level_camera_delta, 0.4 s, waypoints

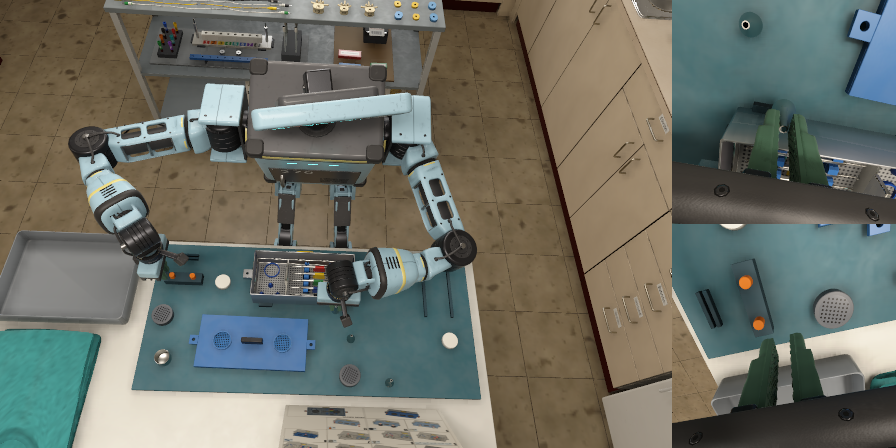R -401 1192 492, 0 100 -1, -2 -1 -100, 12. L 69 1255 426, -1 100 0, -100 -1 4, 10. Base. Camera 1358, 5 88 48, 100 -5 0

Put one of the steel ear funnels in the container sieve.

R500500500 L425462520500499500490 B500500500
